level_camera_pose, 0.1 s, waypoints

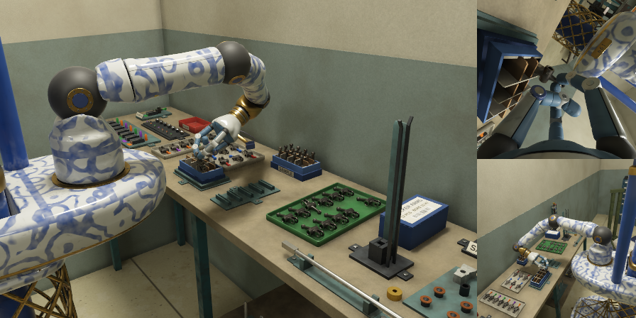R -126 446 1171, -68 50 -53, -39 -86 -32, 14, tips 0 27 101, 9 3 144, -8 3 143. Base. Camera 539, -1 37 93, 100 4 0
R469612543432550447461414468014t500500500i500500500m500500500 B500500500

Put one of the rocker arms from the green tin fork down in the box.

R470613544432551447461414468000i495500498m505499498 B500501500
